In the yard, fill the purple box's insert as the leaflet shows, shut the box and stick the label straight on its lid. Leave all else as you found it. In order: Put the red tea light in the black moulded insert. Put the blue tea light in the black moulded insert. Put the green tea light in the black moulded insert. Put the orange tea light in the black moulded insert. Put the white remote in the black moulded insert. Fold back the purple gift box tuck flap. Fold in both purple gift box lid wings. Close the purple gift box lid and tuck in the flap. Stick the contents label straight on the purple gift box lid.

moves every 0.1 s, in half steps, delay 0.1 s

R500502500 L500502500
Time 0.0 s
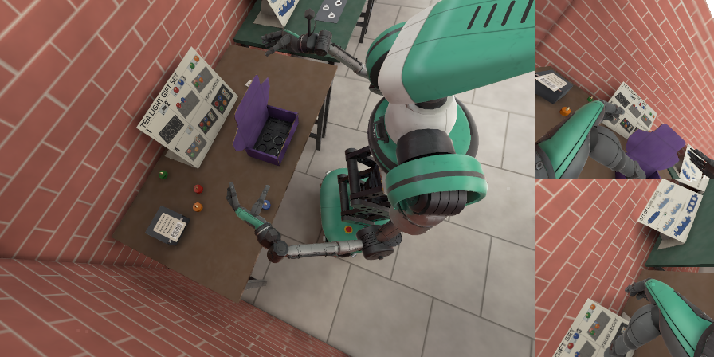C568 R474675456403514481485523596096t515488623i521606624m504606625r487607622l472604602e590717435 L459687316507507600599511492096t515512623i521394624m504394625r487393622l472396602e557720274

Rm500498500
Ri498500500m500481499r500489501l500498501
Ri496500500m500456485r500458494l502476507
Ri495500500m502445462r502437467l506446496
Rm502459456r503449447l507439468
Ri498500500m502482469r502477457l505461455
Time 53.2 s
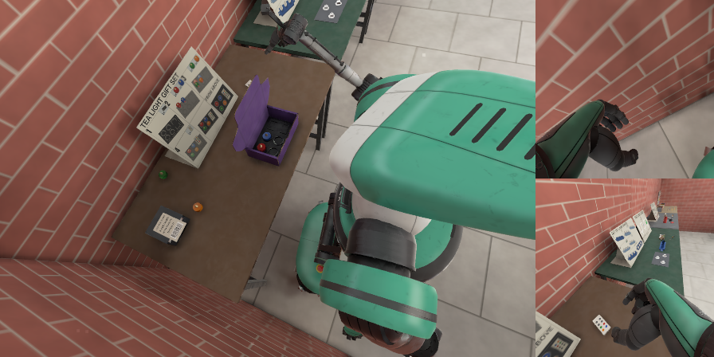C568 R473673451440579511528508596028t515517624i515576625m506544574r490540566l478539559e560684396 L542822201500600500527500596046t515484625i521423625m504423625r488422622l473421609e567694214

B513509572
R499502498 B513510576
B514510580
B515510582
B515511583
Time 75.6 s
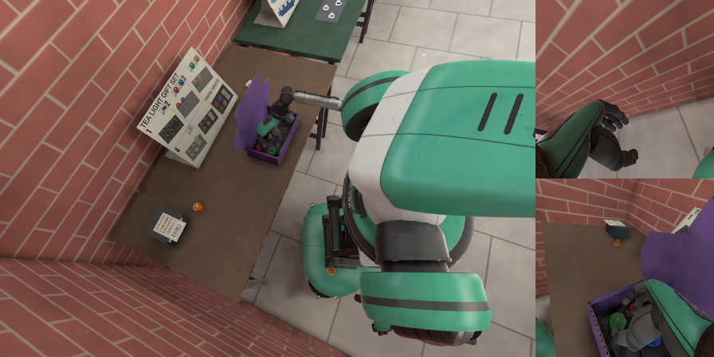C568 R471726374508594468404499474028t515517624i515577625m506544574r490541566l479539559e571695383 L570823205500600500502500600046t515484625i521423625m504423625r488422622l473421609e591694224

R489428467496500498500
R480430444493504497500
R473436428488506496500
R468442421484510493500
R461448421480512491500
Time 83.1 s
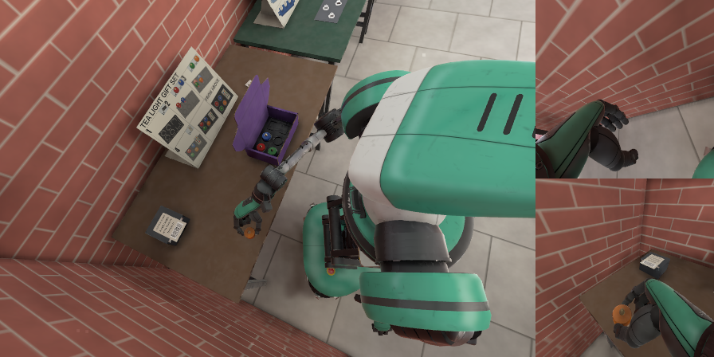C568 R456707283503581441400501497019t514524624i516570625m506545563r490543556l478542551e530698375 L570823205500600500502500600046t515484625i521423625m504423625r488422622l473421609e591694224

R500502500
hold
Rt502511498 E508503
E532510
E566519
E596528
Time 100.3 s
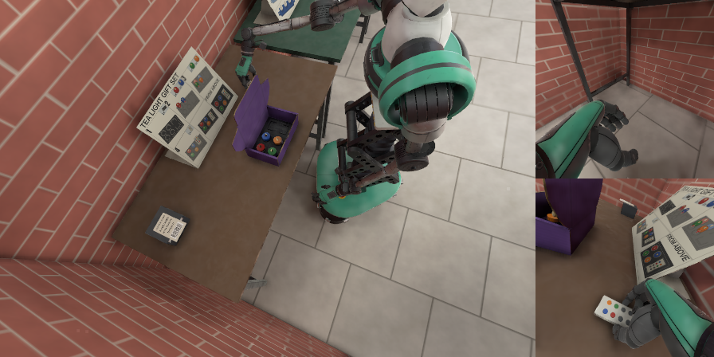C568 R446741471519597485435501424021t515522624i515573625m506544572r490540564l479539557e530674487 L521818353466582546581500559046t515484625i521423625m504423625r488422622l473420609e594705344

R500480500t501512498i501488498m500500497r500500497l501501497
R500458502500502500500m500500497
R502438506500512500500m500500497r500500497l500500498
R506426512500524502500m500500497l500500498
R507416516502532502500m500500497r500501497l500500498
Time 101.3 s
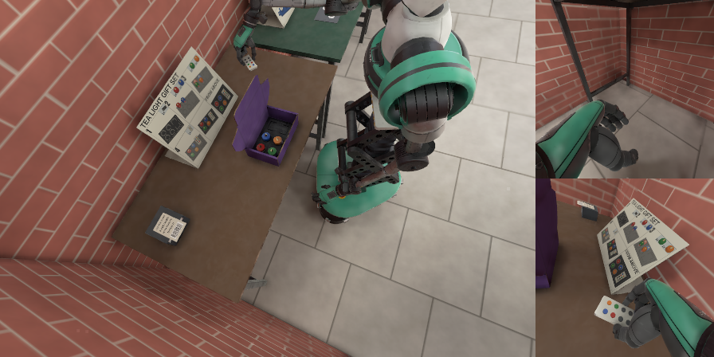C568 R449706477509598481411500455021t515522624i515572625m506544564r490541557l479541552e546674505 L521818353466582546581500559046t515484625i521423625m504423625r488422622l473420609e594705344

R515400525502538502500m500500499r500501499l500501499
R517400525502538502500e517464535
R517398527502536504500
R519398527502536504500
R521402529500538504500
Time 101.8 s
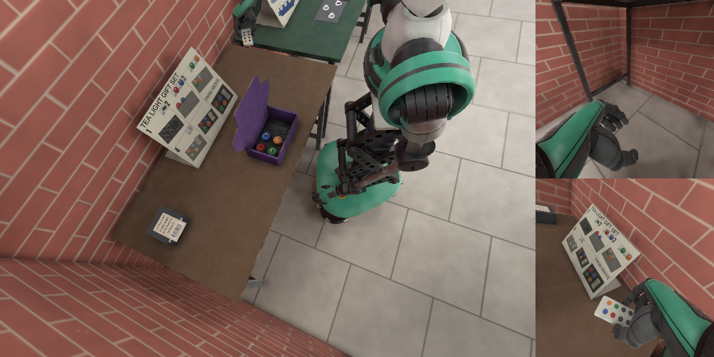C568 R452678484499598482401497488021t515522624i515572625m506545563r490542556l478542551e552667514 L521818353466582546581500559046t515484625i521423625m504423625r488422622l473420609e594706344

R523408531500538504500
R527420533500534504500
R527434533500532506500
R523460529500524504500
R517480521500516502500
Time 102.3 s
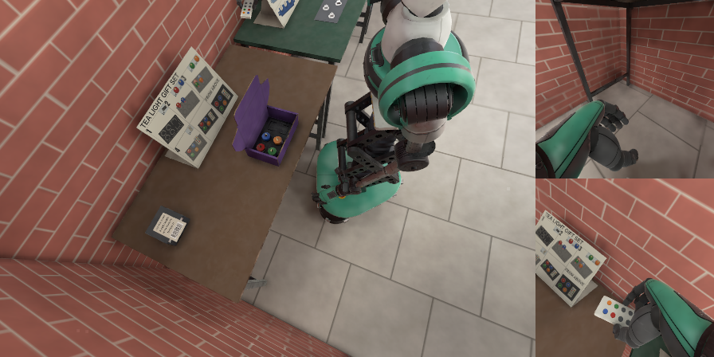C568 R458656493489598484402492520021t515522624i515572625m506545563r490542556l478542551e555659519 L521818353466582546581500559046t515484625i521423625m504423625r488422622l473420609e594706344

R510494510500508500500
hold
hold
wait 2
E492500
E468500
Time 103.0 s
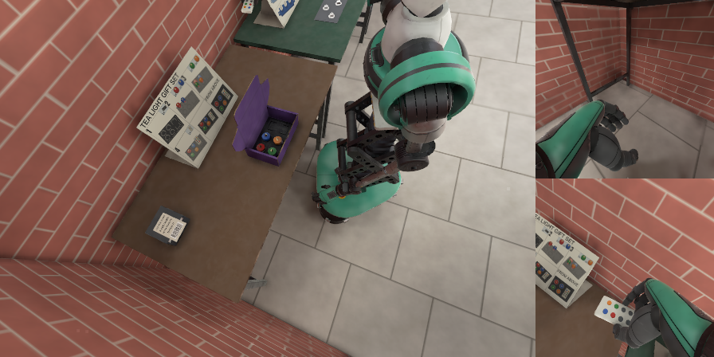C568 R460655495488598484404492525021t515522624i515572625m506545563r490542556l478542551e556657520 L521818353466582546581500559046t515484625i521423625m504423625r488422622l473420609e594706344

E434500
E402500
E384500
E384500
E403500
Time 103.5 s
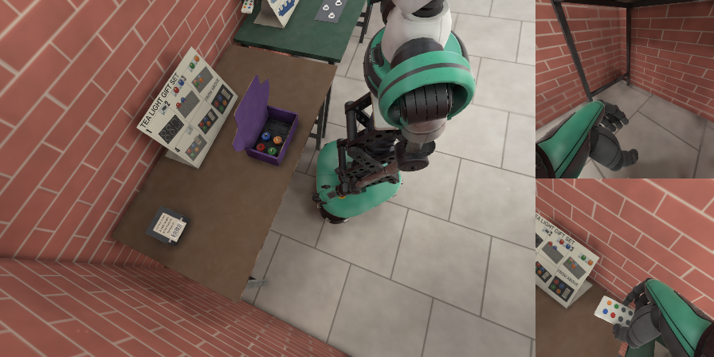C568 R460655495488598484404492525021t515522624i515572625m506545563r490542556l478542551e556657520 L521818353466582546581500559046t515484625i521423625m504423625r488422622l473420609e594706344

E437500
hold
hold
hold
hold
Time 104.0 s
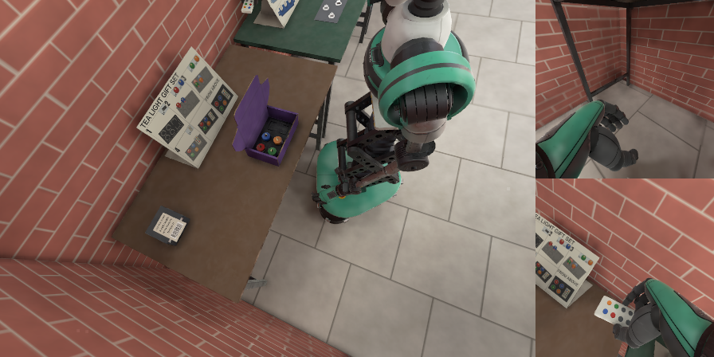C568 R460655495488598484404492525021t515522624i515572625m506545563r490542556l478542551e556657520 L521818353466582546581500559046t515484625i521423625m504423625r488422622l473420609e594706344

hold
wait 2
R501494502e502492499 L500494500e499492498
R503480500e500482497 L497480500e499478496
R503462500e499468496 L497464500e501464494
R502454499e495460494 L500454500e508456494
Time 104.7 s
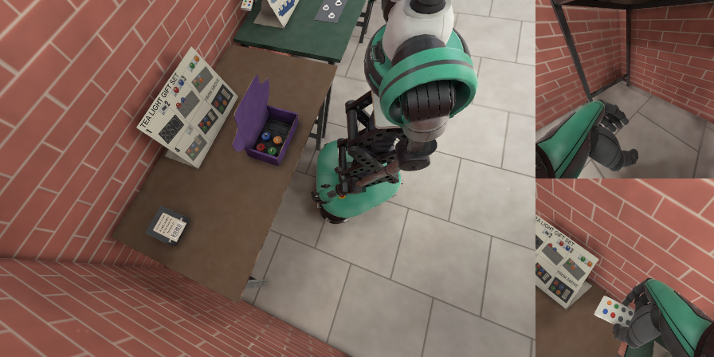C568 R460652495488598484404492525021t515522624i515572625m506545563r490542556l478542551e556656520 L521816353466582546581500559046t515484625i521423625m504423625r488422622l473420609e594704344

R500448500e494456492 L502448499e514452495
R499454498500502500500e495458494 L502452499e509454495
R500460500e499460496 L500460500e500456497
R500464500e501462494 L500464500e494458499
R500462500e499460496 L502462499e498456497
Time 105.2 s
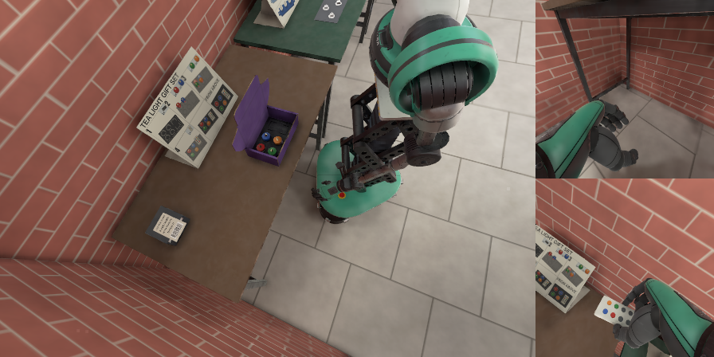C568 R461638495487598485404492526021t515522624i515572625m506545563r490542556l478542551e555645518 L521801353466582546581500559046t515484625i521423625m504423625r488422622l473420609e597691343

R499462498e499460496 L502462499e498456497
R500464500e499460496 L503462500e498458497
R500468500e499464496 L501466502e493458498
R498476501e502468496 L503476500e483464498
R498490501e500484497 L500490500e486480498
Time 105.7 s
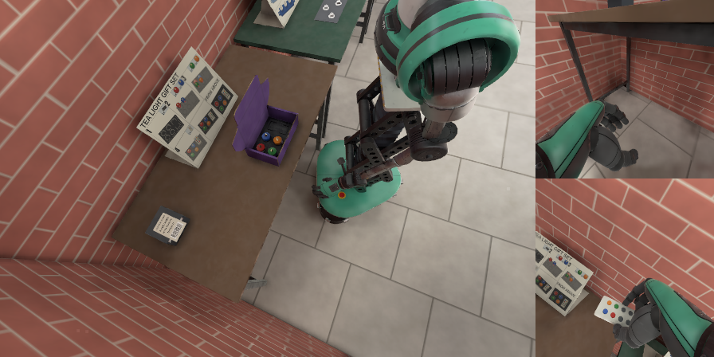C568 R460628495487598485404492526021t515522624i515572625m506545563r490542556l478542551e555635517 L521791353466582546581500559046t515484625i521423625m504423625r488422622l473420609e596680342

R500500500
hold
hold
hold
hold
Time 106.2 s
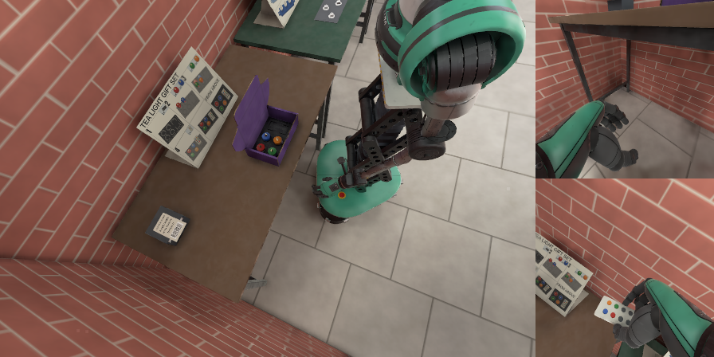C568 R460627495487598484404492526021t515522624i515572625m506545563r490542556l478542551e556633517 L521790353466582546581500559046t515484625i521423625m504423625r488422622l473420609e593678342

B500502499
B500507498
B501513496
B501519494
B501524492
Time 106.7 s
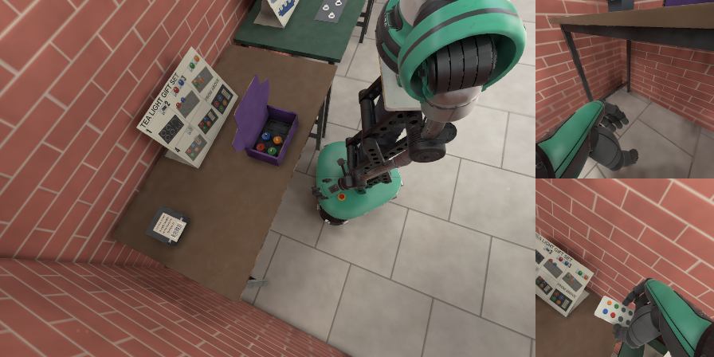C568 R461628494487598484404492526021t515522624i515572625m506545563r490542556l478542551e556633514 L521790351466582546581500558046t515484625i521423625m504423625r488422622l473420609e593678339

B502530490
B502535488
B502539487
B503543485
B504548484
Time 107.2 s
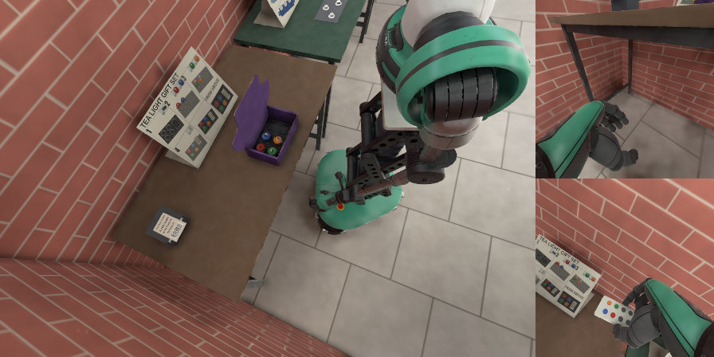C568 R462627480487598485405492531021t515522624i515572625m506545563r490542556l478542551e558633499 L516790335468582548584500555046t515484625i521423625m504423625r488422622l473420609e588678322

B503552483
B503554482
B504557481
B504560480
B504562479
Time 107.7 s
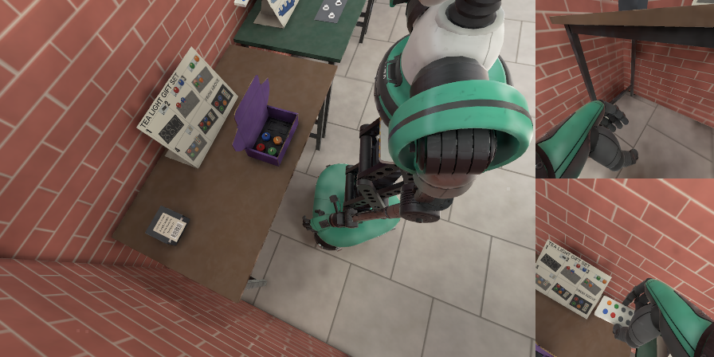C568 R464627459485598486407492537021t515522624i515572625m506545563r490542556l478542551e560633473 L507790311472582550587500549046t515484625i521423625m504423625r488422622l473420609e579678295

B504562479
B505563479
B505564479
B504564479
B504562479
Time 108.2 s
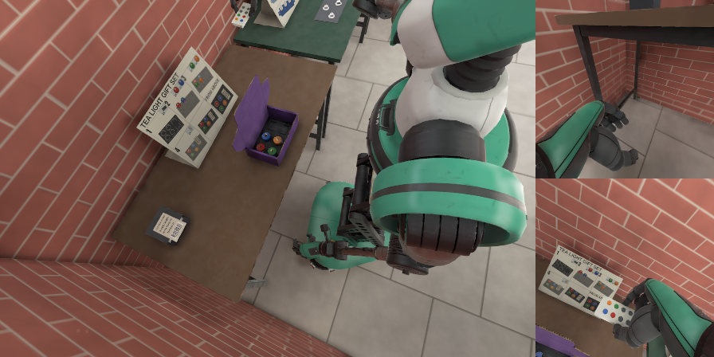C568 R463627438485598487410492543021t515522624i515572625m506545563r490542556l478542551e561633442 L497790287475582552590500543046t515484625i521423625m504423625r488422622l473420609e566678263

B504560479
B504559480
B504557481
B504554482
B503550483
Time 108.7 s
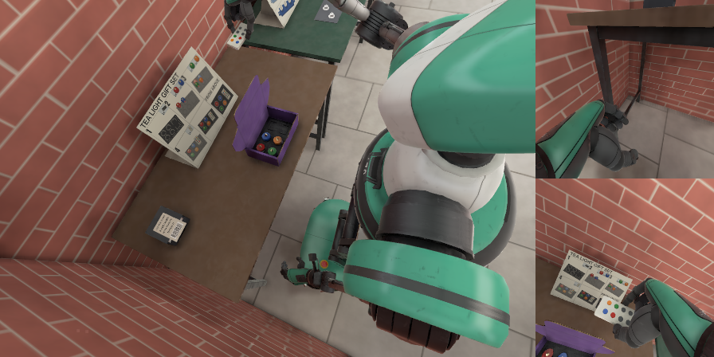C568 R461627413484598489414492551021t515522624i515572625m506545563r490542556l478542551e559633412 L482790260480582554594500535046t515484625i521423625m504423625r488422622l473420609e551678233

B503546485
B503542486
B502538487
B501533489
B502528491
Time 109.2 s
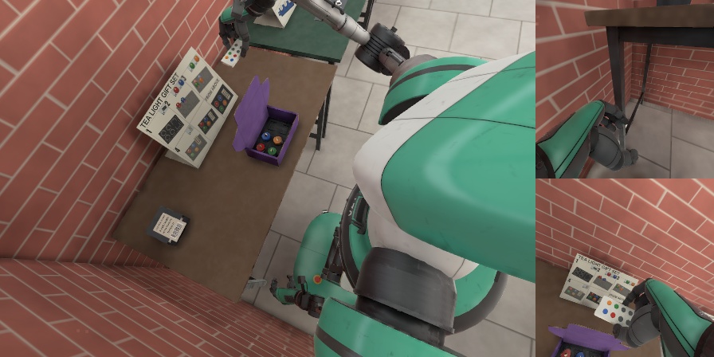C568 R459627398483598489417492555021t515522624i515572625m506545563r490542556l478542551e556633389 L472790244482582555595500531046t515484625i521423625m504423625r488422622l473420609e538678211

B502523492
B501517494
B500511496
B500506498
hold
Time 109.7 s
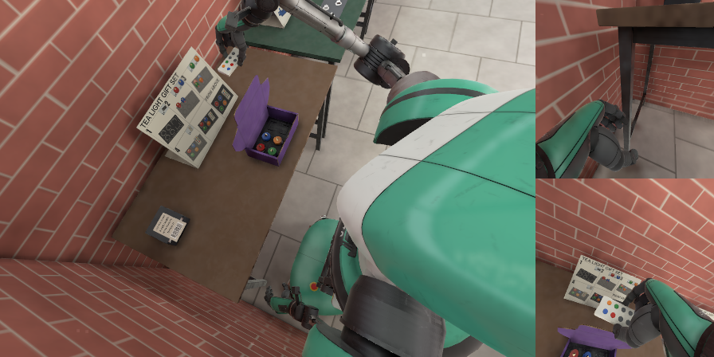C568 R457627390483598490418492557021t515522624i515572625m506545563r490542556l478542551e555633379 L467790236484582555596500528046t515484625i521423625m504423625r488422622l473420609e532678202

hold
hold
hold
hold
hold
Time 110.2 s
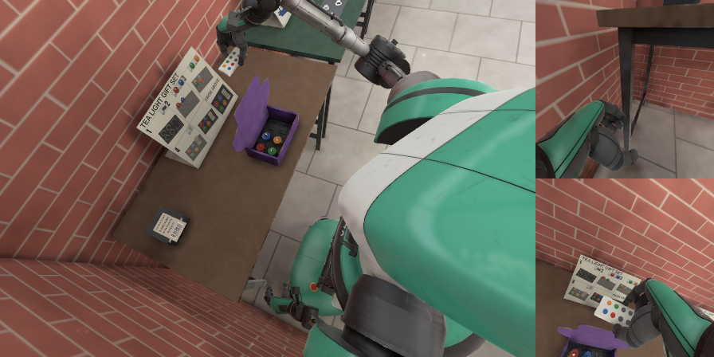C568 R458627390483598490418492557021t515522624i515572625m506545563r490542556l478542551e555633379 L467790236484582555596500528046t515484625i521423625m504423625r488422622l473420609e531678201

hold
hold
R511518502500506500500
R521538504500514500500
R530554505501524503500
R535562505502530504500
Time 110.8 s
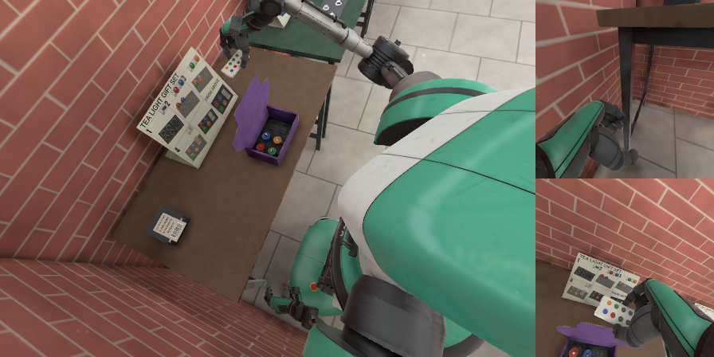C568 R459629390483598490420492559021t515522624i515572625m506545563r490542556l478542551e558634378 L467790236484582555596500528046t515484625i521423625m504423625r488422622l473420609e531678201

R537568505503532502500
R535572505502534501500
R532576506499536502500
R531578508499536502500
R532584509499536502500
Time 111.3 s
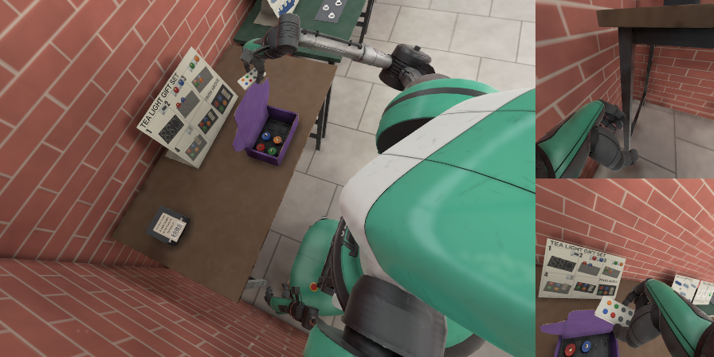C568 R468647392478598497440489579021t515522624i515572625m506545563r490542556l478542551e572639375 L467790236484582555596500528046t515484625i521423625m504423625r488422622l473420609e531678201

R532588509497536501500
R528590508496536500500
R522590510497536501500
R518588509497536501500
R513584509498536499500e491532477
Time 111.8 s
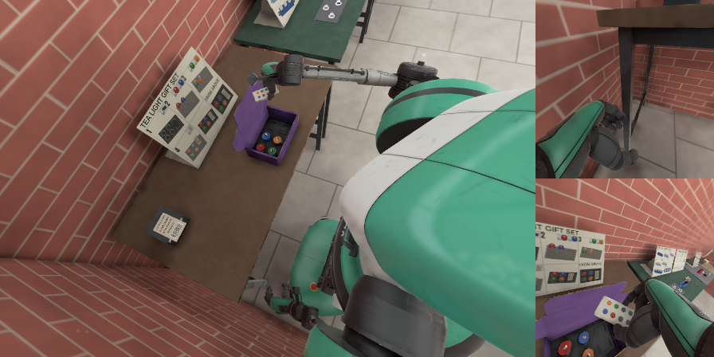C568 R476669395477597502470491595021t515522624i515572625m506545562r490542556l478542551e578648369 L467790236484582555596500528046t515484625i521423625m504423625r488422622l473420609e531678201

R509580508498536499500e482532479
R506576509499536502500e477534476
R506574509499536502500
R504572509502536501500
R502576508502536501500
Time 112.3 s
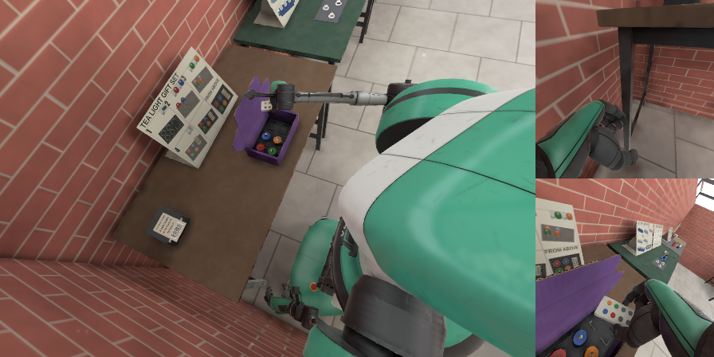C568 R479692398478597509506493600021t515522624i515572625m506545562r490542556l478542551e574657362 L467790236484582555596500528046t515484625i521423625m504423625r488422622l473420609e531678201

R502576508501534503500
R502574508501534503500
R502572508502532501500
R501560506500524500500e470514483
R502546504500516500500
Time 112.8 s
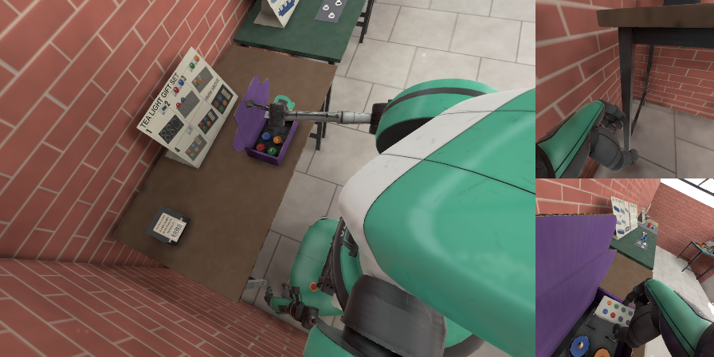C568 R480711400481597516537492593021t515522624i515572625m506545562r490542556l478542551e564665354 L467790236484582555596500528046t515484625i521423625m504423625r488422622l473420609e531678201

R501526503
hold
hold
hold
hold
R499520509
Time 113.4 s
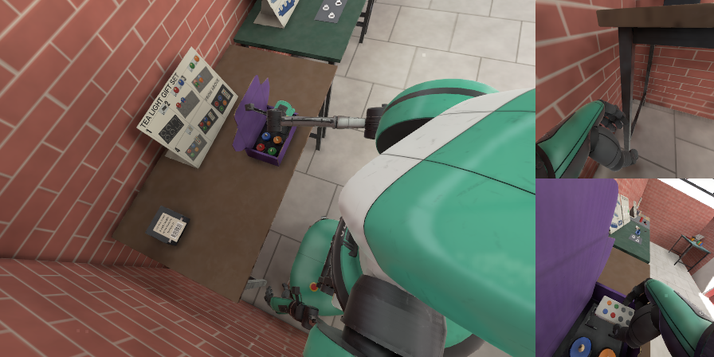C568 R480717401482597517543492590021t515522624i515572625m506545562r490542556l478542551e562666352 L467790236484582555596500528046t515484625i521423625m504423625r488422622l473420609e532678201

R498542515499498502500
R498562515
R497572512502498501500
R498564506502498501500
R499548502
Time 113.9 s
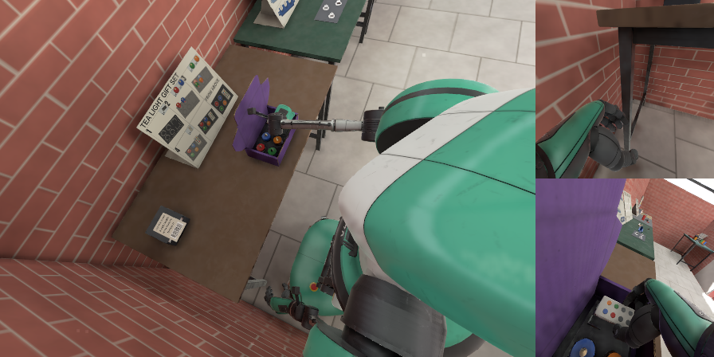C568 R480729404481597517542492590021t515522624i515572625m506545562r490542556l478542551e559668351 L467790236484582555596500528046t515484625i521423625m504423625r488422622l473420609e532678201

R500526500
hold
hold
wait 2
R500504500
R502504501498500499500
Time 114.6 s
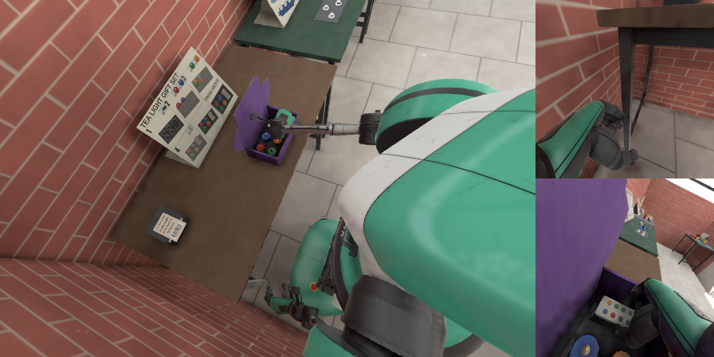C568 R479735404481597517542492591021t515522624i515572625m506545562r490542556l478542551e557668349 L467790236484582555596500528046t515484625i521423625m504423625r488422622l473420609e532678201

R500506500
R500508500
R500512500
R500512500
R500512500
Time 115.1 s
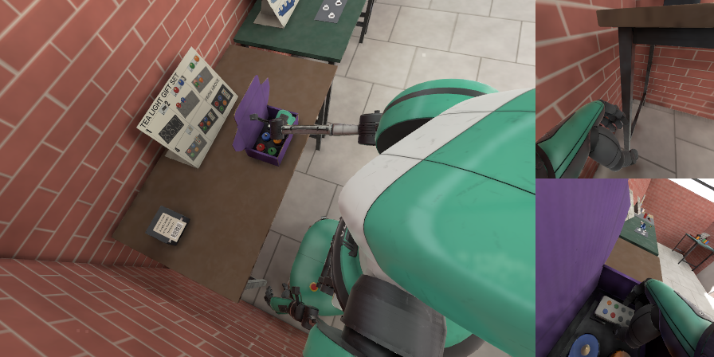C568 R480737404481597516542493591021t515522624i515572625m506545562r490542556l478542551e557668349 L467790236484582555596500528046t515484625i521423625m504423625r488422622l473420609e532678201

R501510498
R501512498
R500502500
hold
hold
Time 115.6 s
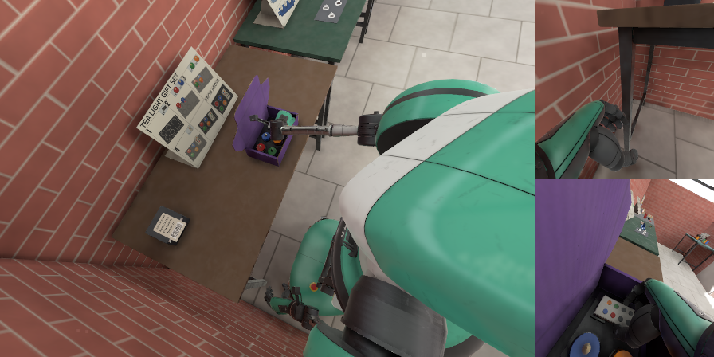C568 R479737404481597516542493591021t515522624i515572625m506545562r490542556l478542551e556669349 L467790236484582555596500528046t515484625i521423625m504423625r488422622l473420609e532678201

hold
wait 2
R501504498
R499504497
R499504494
R498506496
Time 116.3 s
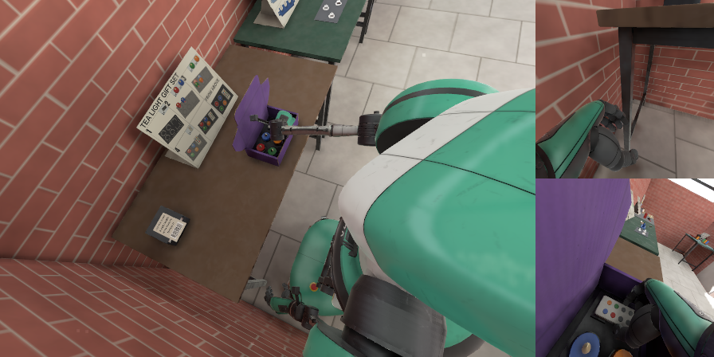C568 R479737404481597516542493591021t515522624i515572625m506545562r490542556l478542551e556669349 L467790236484582555596500528046t515484625i521423625m504423625r488422622l473420609e532678201

R498506499
R500508500
R500510500
R500502500
hold
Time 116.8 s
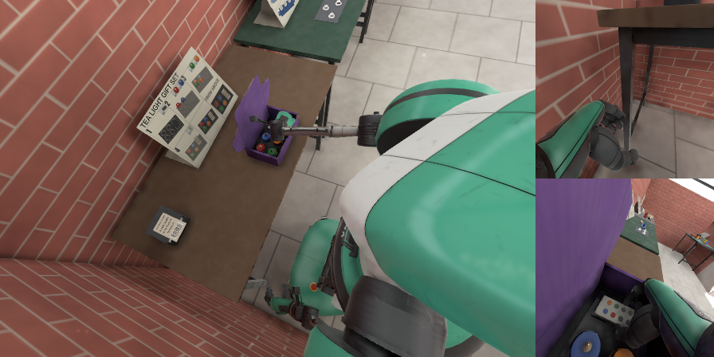C568 R479738403481597516542493591021t515523624i515573625m506545562r490542556l478542551e556669348 L467790236484582555596500528046t515484625i521423625m504423625r488422622l473420609e532678201

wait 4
Rt500508499i501492499
Rt500502500i500498500
Rt500499500i500501500
Rt500498500i500501500
Rt500498500i500502500
Rt500497500i500502500
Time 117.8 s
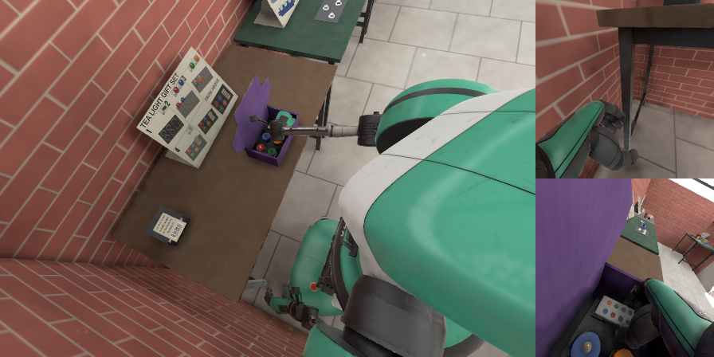C568 R479738403481597516542493591023t515521624i515575626m506545562r490542556l478542551e556669348 L467790236484582555596500528046t515484625i521423625m504423625r488422622l473420609e532678201

Rt500496500i500503500
Rt500496500i500501500
Rt500496500
hold
Rt500497500
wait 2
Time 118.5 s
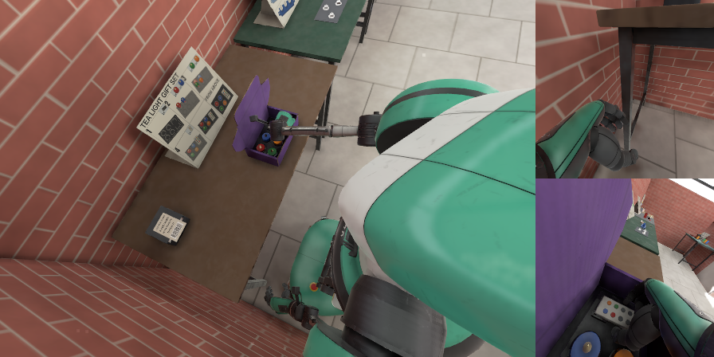C568 R479738403481597516542493591029t515517624i515577626m506545562r490542556l478542551e556669348 L467790236484582555596500528046t515484625i521423625m504423625r488422622l473420609e532678201

Rt500499500
hold
R500504500
hold
Rt499500501
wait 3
R501482498t500500499
R502458497501498498500
R505434492m500499504r500498502l500499501
R509424482m500499506r500498506l501498505
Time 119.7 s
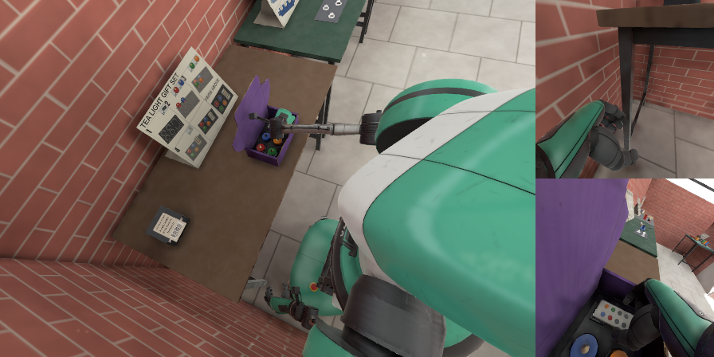C568 R480733403481597516541493591028t515517624i515577626m506545562r490542556l478542551e558669349 L467790236484582555596500528046t515484625i521423625m504423625r488422622l473420609e532678201

R511434479m500500506l500499504
R509454482t500499501m500500506l500499503
R505476492m500500506r500500502l500500502
Rr500500502
Rr500500502l500500502
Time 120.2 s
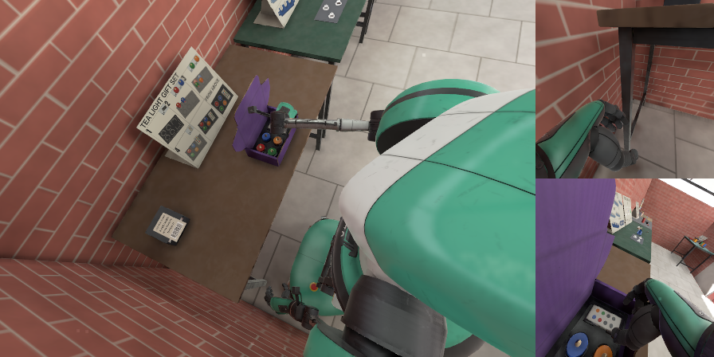C568 R482718399481597517541492591029t515516624i515577626m506544572r490540562l478540556e564668351 L467790236484582555596500528046t515484625i521423625m504423625r488422622l473420609e532678201

Rr500500502
Ri500501500r500500502l501500502
Rt500497500i501505500m500500504r500500502l501499501
Rt500489501i502514501m499503521r500498514l501497506
Rt500479500i504519501m498525543r498510539l501500526
Rt500476498i505522498m498548544r497539554l497523546
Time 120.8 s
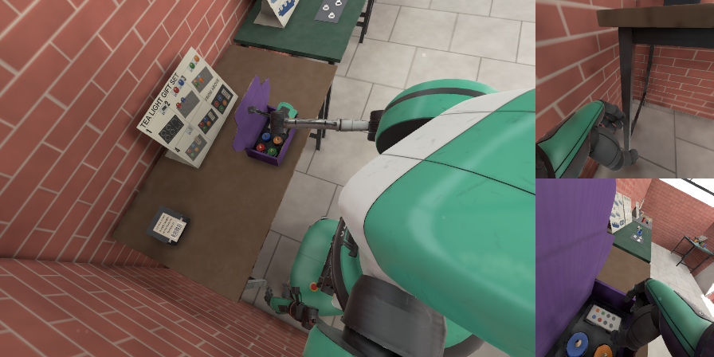C568 R482718399481597516541492591035t515512625i515583626m506543581r490539569l479538560e564668351 L467790236484582555596500528046t515484625i521423625m504423625r488422622l473420609e532678201

Rt500483497i504515497m499557527r496564540l491558540
Rm500534510r499550517l492562517
Rm500519500r501526501l497539498
Ri501501500r501512498l500516494
Rm500505499l500506497
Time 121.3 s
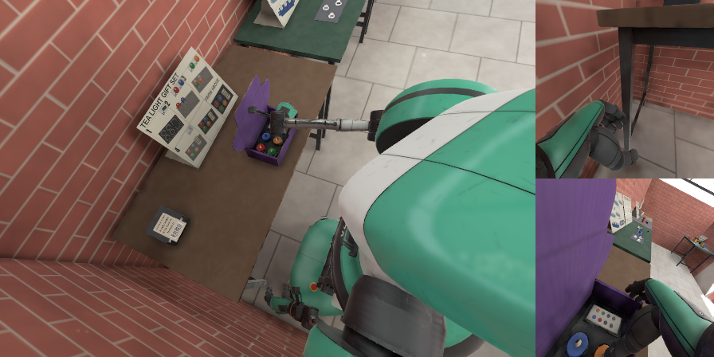C568 R482718399481597516541492591096t515489623i520606624m504601626r487599623l472598606e564668351 L467790236484582555596500528046t515484625i521423625m504423625r488422622l473420609e532678201

Rl500504498
hold
Rr500501500
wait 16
R496488488503494499500t500509501i500493501m500497500r500497500l500498501e507494507 Lt500496500i500503500m500503500r500503500l500503500
R489474476504486500500t500514501i500487501m500491500r500491500l500494503 Lt500491500i500508500m500508500r500508500l500509500
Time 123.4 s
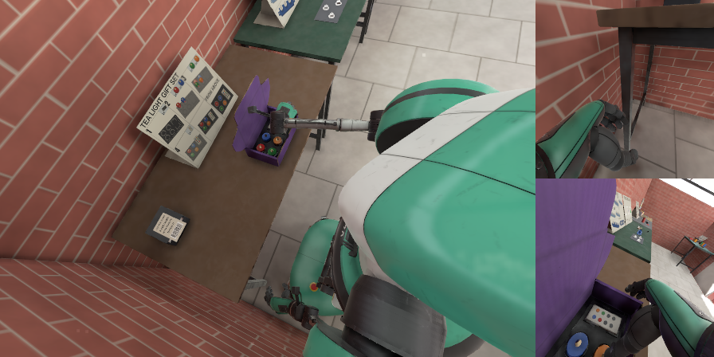C568 R482718399481597516541492591096t515488623i521606624m504606625r487607622l472604602e564668351 L467790236484582555596500528046t515484625i521423625m504423625r488422622l473420609e532678201

R482458465510478504500t500517501i500485501m500487500r500488500l500490505 Lt500487500i500512500m500512500r500512500l500512500
R476448456511472505500t500515500i500487500m500488500r500489500l500489505 Lt500494499i500503500m500501500r500506500l500505500
R471442448515470507500t500514500i500487500m500488500r500488500l500488503 Lt501481495i500509498m500505499r500506500l500504500
R467440448517470506500t500513500i500488500m500488500r500488500l500488501 Lt500498500i500503500m500504500r500503500l500502500
R463442446517470506500t500513500i500488500m500488500r500488500l500489500e507490514 Lt501489497i500508498m500506499
